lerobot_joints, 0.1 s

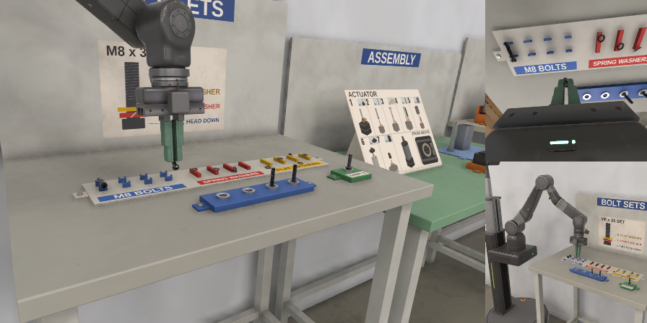R joints -3 46 78 -7 58 107, 611 -58 934, -2 -10 -99, 98 -18 0, 6. Torso joints 476. Base. Camera 258 -590 1116, 68 68 -29, 72 -70 6
{"j1.pos": -3.1, "j2.pos": 45.9, "j3.pos": 77.6, "j4.pos": -6.9, "j5.pos": 57.9, "j6.pos": 107.4, "grip.pos": 6, "t1.pos": 475.8, "forward.pos": 0.0, "left.pos": 0.0, "turn_left.pos": 0.0}

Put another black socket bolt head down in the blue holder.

{"j1.pos": 2.8, "j2.pos": 47.5, "j3.pos": 72.1, "j4.pos": 3.4, "j5.pos": 60.0, "j6.pos": 96.1, "grip.pos": 0, "t1.pos": 475.7, "forward.pos": 0.0, "left.pos": 0.0, "turn_left.pos": 0.0}
